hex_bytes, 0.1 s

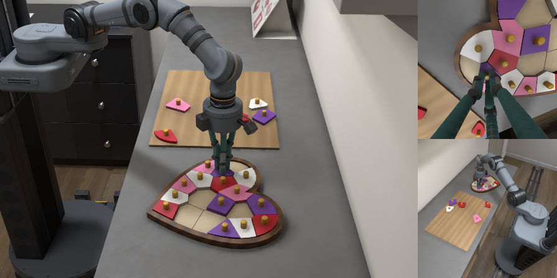R 34 784 1025, 1 100 0, 4 0 -100, 14. Base. Camera 1622, 0 56 83, 100 0 0

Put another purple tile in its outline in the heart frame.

8048017FF7FB7F680CCA3800800800
